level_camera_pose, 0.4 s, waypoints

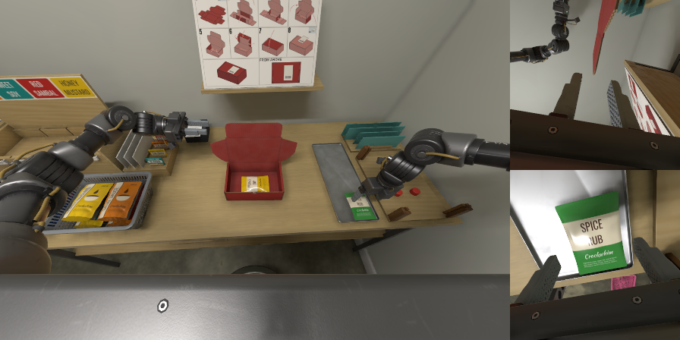R 446 612 308, 0 100 0, 100 0 6, 93. L -183 409 486, 100 7 1, -1 -1 100, 34. Base. Head 0 54. Camera 1536, 0 81 59, 100 0 0
R611653327500600500600500506093 L454602371600507501499499600034 B500500500 E500500

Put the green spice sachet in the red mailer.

R611659326500600500600500507093 L454602372
